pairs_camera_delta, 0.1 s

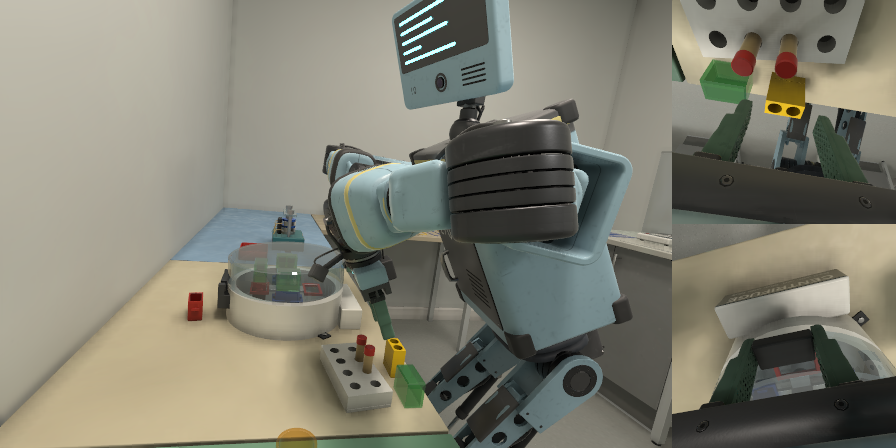R 31 97 851, -18 97 15, 17 18 -97, 50. L 83 176 624, 29 93 21, -11 -18 98, 59. Base. Camera 366, 10 -98 -17

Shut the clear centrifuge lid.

R: position x=+2 y=+0 z=+0 rotation rx=+0.1 ry=+0.1 rz=-0.7 grip=-6 | L: position x=-44 y=-8 z=-15 rotation rx=-1.0 ry=+6.0 rz=+6.1 grip=-15 | base forward=+0 left=+0 turn_left=+0.0
